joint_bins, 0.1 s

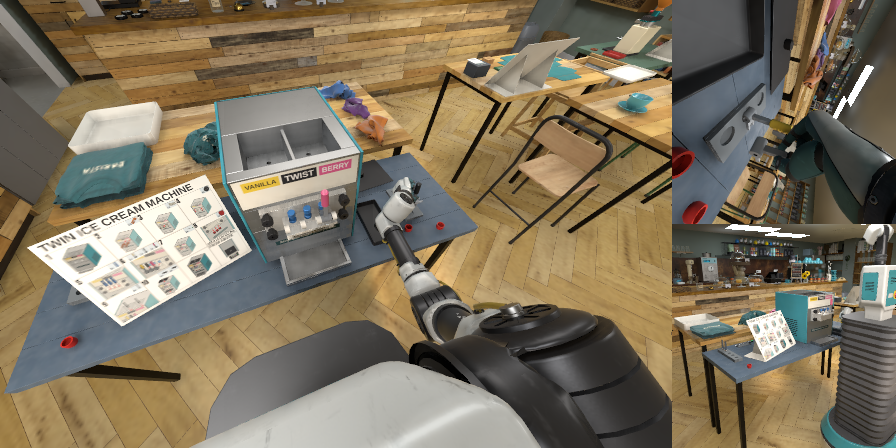R joints 16 18 69 -42 -43 -3, 533 -517 833, 3 -87 -49, 100 6 -4, 1, tips 15 35 124, 16 57 125, 7 45 63, -10 43 56, -22 42 51. Torso joints 358. Base. Head -20 52. Camera 77 -30 1450, 56 -21 -80, -34 -94 1

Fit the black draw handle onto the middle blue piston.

128 133 147 154 117 93 0 128 128 128 128 128 128 128 128 128 128 128 128 128 128 128 128 128 128 128 128 128
